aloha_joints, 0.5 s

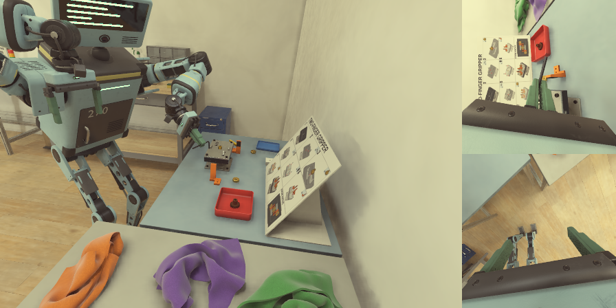R joints 11 135 34 115 133 -81 42, 407 -287 294, 0 0 -100, 0 -100 0, 110. L joints 137 21 -121 112 31 -61 19, 609 41 142, 84 -19 -51, -51 8 -86, 4. Torso joints 389. Base. Camera 1117 -663 531, -42 79 -45, 87 50 7
[2.397, 0.363, -2.115, 1.947, 0.537, -1.060, 0.338, 0.04, 0.194, 2.354, 0.601, 2.002, 2.316, -1.414, 0.729, 1.00, 0.389, 0.000, 0.000, 0.000]

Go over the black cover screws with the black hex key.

[2.339, 0.160, -2.096, 1.521, 0.780, -1.233, 0.355, 0.00, 0.194, 2.353, 0.601, 2.003, 2.315, -1.413, 0.730, 1.00, 0.389, 0.000, 0.000, -0.001]
